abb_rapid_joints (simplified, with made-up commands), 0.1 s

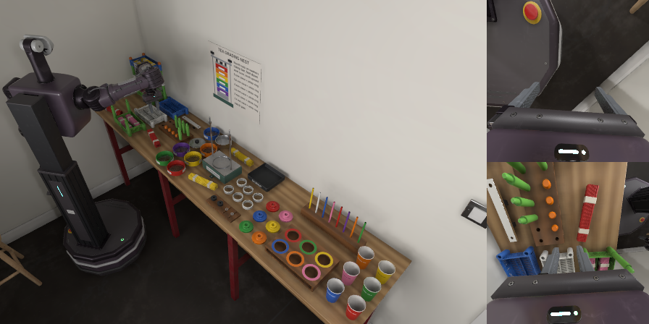R joints 118 60 -127 106 -74 9 80, 455 -321 956, 0 0 -100, -80 60 0, 34. L joints 8 21 -119 30 3 -8 117, 74 293 393, 0 0 -100, 0 100 0, 110. Torso joints 746. Base. Camera -1198 -1250 2101, 73 16 -66, 21 -98 0
T_ROB_R: MoveAbsJ [117.5,60.1,-126.6,106.3,-74.3,9.5,80.1], v10, fine, tool0;
T_ROB_R: g_MoveTo 33.7;
T_ROB_L: MoveAbsJ [8.0,20.7,-119.3,30.2,3.0,-8.3,116.8], v10, fine, tool0;
T_ROB_L: g_MoveTo 110.0;
Set_torso [745.6];
Set_base [0.0,0.0,0.0];

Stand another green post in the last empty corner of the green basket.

T_ROB_R: MoveAbsJ [116.1,61.6,-127.9,98.0,-73.6,9.6,70.6], v400, fine, tool0;
T_ROB_L: MoveAbsJ [8.0,20.7,-119.3,30.2,3.0,-8.2,116.9], v10, fine, tool0;
